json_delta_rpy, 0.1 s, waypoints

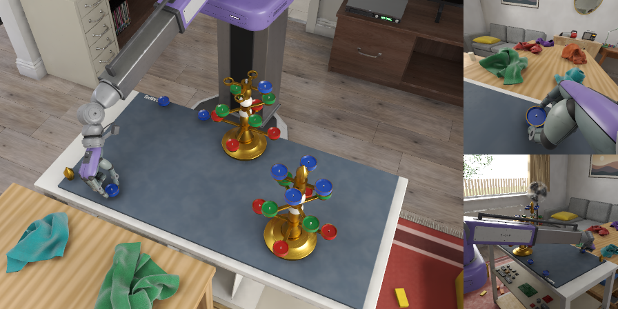R 903 135 35, -4 50 -87, 100 8 0, 17, tips 15 19 121, 15 70 123, 6 33 79, -8 30 72, -17 30 63. Base. Camera 1416 889 1163, -55 -35 -76, -53 85 0

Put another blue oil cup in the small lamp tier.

{"arm": {"position": {"x": 0.1, "y": 0.0, "z": 0.1}, "rotation": {"roll": -0.2, "pitch": -0.2, "yaw": 0.6}, "grip": 0.03, "thumb": {"thumb_x": 1.2, "thumb_y": 16.4, "thumb_z": -3.8}, "index": {"index_x": 1.8, "index_y": -14.6, "index_z": -2.8}, "middle": {"middle_x": 0.0, "middle_y": -0.6, "middle_z": -2.9}, "ring": {"ring_x": -0.1, "ring_y": -0.7, "ring_z": -3.0}, "little": {"little_x": 1.0, "little_y": -0.4, "little_z": -2.8}}, "base": {"forward": -0.1, "left": 0.2, "turn_left": 0.0}}
